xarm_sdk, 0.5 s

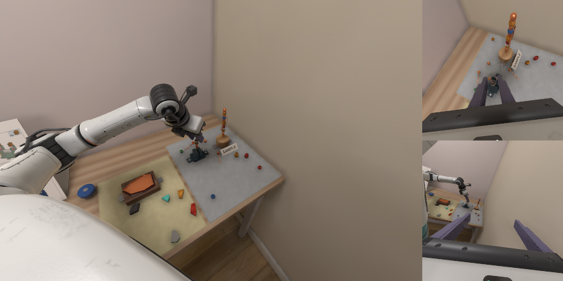R 279 -335 488, 67 66 -34, 74 -62 26, 128. L 525 302 112, 50 2 -87, 3 -100 0, 29. Base. Head 28 43. Camera 144 39 519, 65 34 -68, 46 -89 0
right.set_servo_cartesian([278.7, -334.5, 488.1, 142.5, -64.4, 84.9])
right.set_gripper_position(850)
left.set_servo_cartesian([524.8, 302.5, 111.5, -179.8, -29.8, 1.8])
left.set_gripper_position(192)
base.move(0.0, 0.0, 0.0)
head.move(27.6, 42.6)

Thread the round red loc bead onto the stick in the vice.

left.set_servo_cartesian([493.1, 282.5, 116.2, -179.8, -29.8, 0.3])
